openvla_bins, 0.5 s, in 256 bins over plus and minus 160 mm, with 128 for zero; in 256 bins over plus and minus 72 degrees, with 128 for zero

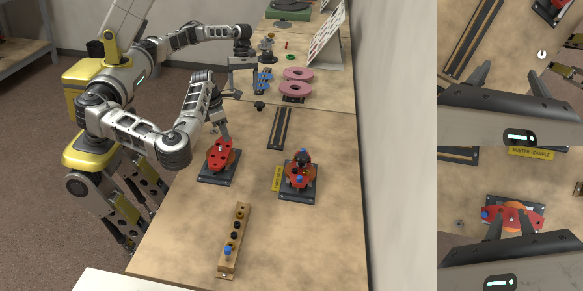R 23 -37 1327, 33 75 57, 15 56 -82, 34. L 96 -223 1567, 4 97 24, -99 7 -13, 80. Base. Camera 1639, 1 -83 -56

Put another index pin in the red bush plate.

128 178 46 127 148 140 78 128 128 128 128 128 128 187 128 128 128
